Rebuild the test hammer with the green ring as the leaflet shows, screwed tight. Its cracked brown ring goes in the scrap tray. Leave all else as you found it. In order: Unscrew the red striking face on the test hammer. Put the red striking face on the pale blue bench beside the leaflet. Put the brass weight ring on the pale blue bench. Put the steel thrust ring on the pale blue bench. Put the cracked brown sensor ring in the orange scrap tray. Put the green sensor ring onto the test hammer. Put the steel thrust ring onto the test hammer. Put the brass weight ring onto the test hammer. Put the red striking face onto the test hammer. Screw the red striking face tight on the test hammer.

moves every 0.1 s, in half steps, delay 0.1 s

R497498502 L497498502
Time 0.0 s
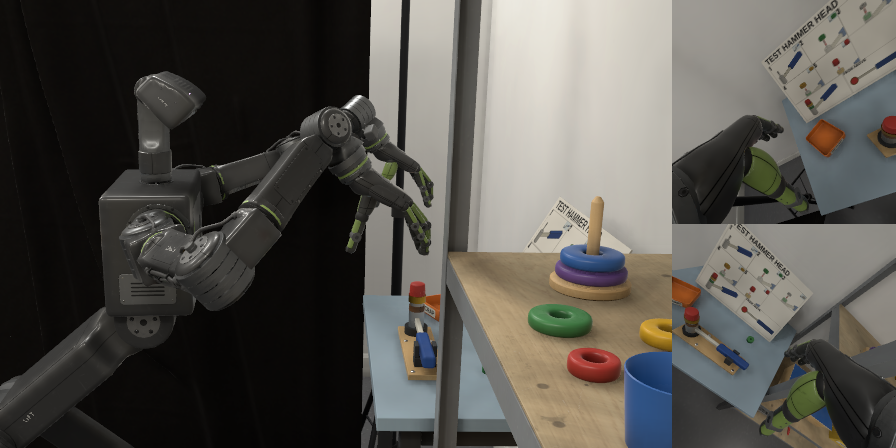C514 R522588563500600500600500510096t515488623i521606624m504606625r487607622l472604602e458583512 L538595674500600500400500491096t515512623i521394624m504394625r487393622l472396602e476579730

hold
Li501500500r500511501l500502501
Li502500500m501500500r500542494l502524507
R498496501 Li502500500m502500500r502563467l506554496
Lr503549448l507560468
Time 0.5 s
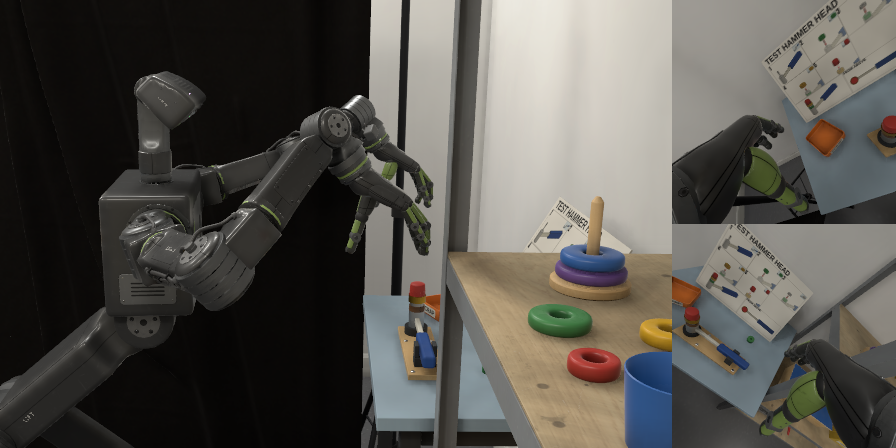C514 R522588563500600500600500510096t515488623i521606624m504606625r487607622l472604602e458583512 L538595674499600500400499491096t515512623i523395624m505394625r487425619l473412608e476579730

Ll505537455
Ll501510466
hold
L498498501r500500498l500498495
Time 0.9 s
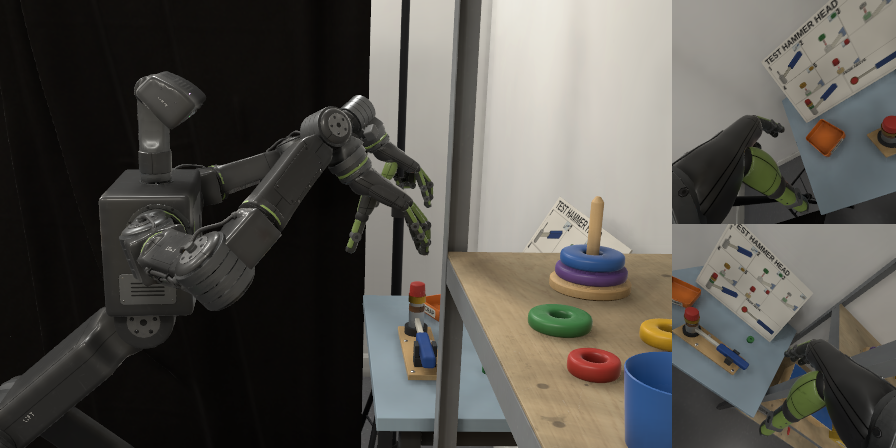C514 R522587562500600500600500510096t515488623i521606624m504606625r487607622l472604602e458583512 L538595674499600500400499491096t515512623i523394624m506394625r490460571l478462564e476579730

R497494502 L498494501r500499496l501499497
R497482502e500486500 L498484501e500486500
R498468501e500470500 L497468502r500500498l500500499e500470500
R499456503e501460502 L497454502r500500499e500460500
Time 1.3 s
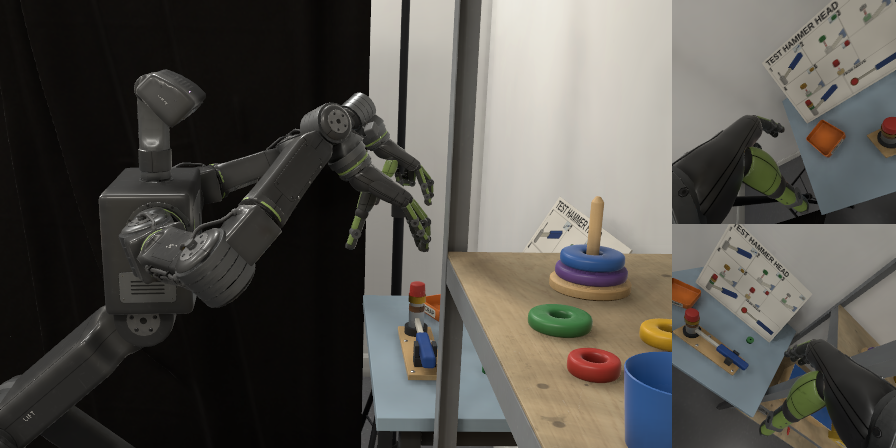C514 R522585562500600500600500510096t515488623i521606624m504606625r487607622l472604602e458582512 L538592673499600500400499491096t515512623i523394624m506394625r490460567l479461560e476577730

R498450504e505458504 L497450502e501458497
R497454502e504460502 L498454501e501460497
R498458501e500462500 L498460501e500462500
R498460501e500462500 L498462501e500462500
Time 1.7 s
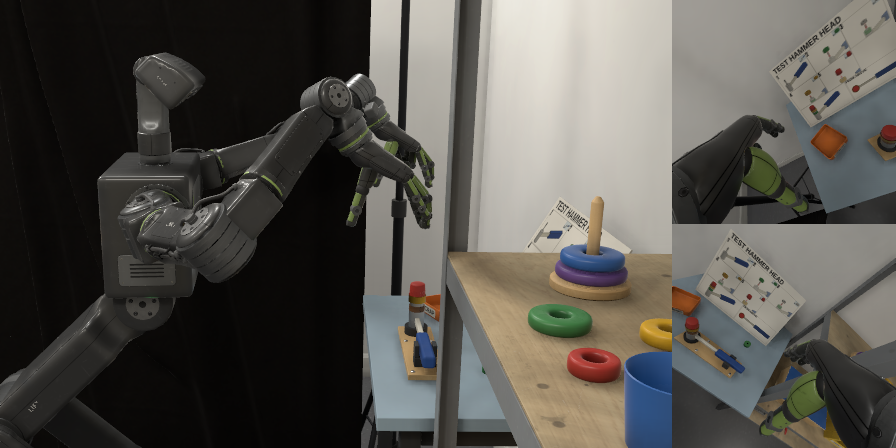C514 R522575563500600500600500510096t515488623i521606624m504606625r487607622l472604602e458572512 L538582674500600500400500492096t515512623i523394624m506394625r490460566l479461560e476568730

R497460502e500462500 L497460502e500462500
R497460502e500462500 L498460504e500462500
R497460502e500462500 L498460504e500464500
R497462502e500464500 L497464502e500466500
